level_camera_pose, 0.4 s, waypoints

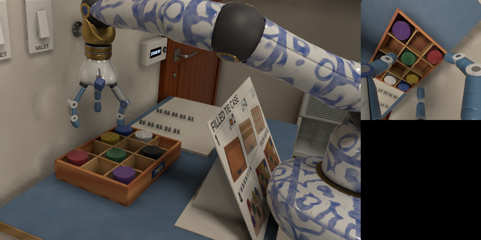R -169 333 770, 0 100 3, -96 -1 27, 99, tips 0 -58 146, 50 29 146, -50 29 146. Base. Camera 1337, 4 39 92, 100 -10 0
R458583443500600503404499527099t500500500i500500500m500500500 B500500500

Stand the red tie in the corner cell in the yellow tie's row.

done
